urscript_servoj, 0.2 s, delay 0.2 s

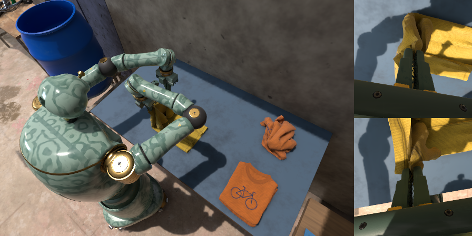R joints 106 24 -85 122 -128 117 59, 392 -53 193, 13 -1 -99, -1 -100 1, 4. L joints 103 -7 -80 53 135 -126 -76, 543 -56 195, -8 0 -100, -2 -100 0, 4. Torso joints 268. Base. Camera 57 -561 1020, 38 37 -85, 60 -80 -8
servoj([1.8495, 0.4113, -1.4758, 2.1300, -2.2391, 2.0464, 1.0383]) # right
rq_move(245) # right
servoj([1.7907, -0.1230, -1.4042, 0.9246, 2.3526, -2.2046, -1.3199]) # left
rq_move(246) # left
set_torso([0.268])
set_base([0.000, 0.000, 0.0000])

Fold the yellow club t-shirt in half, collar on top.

servoj([1.8505, 0.3449, -1.4756, 2.0917, -2.2432, 2.0496, 1.0636]) # right
rq_move(255) # right
servoj([1.7856, -0.0505, -1.4080, 1.0222, 2.3675, -2.2076, -1.2924]) # left
rq_move(241) # left
set_base([0.002, -0.017, 0.0001])
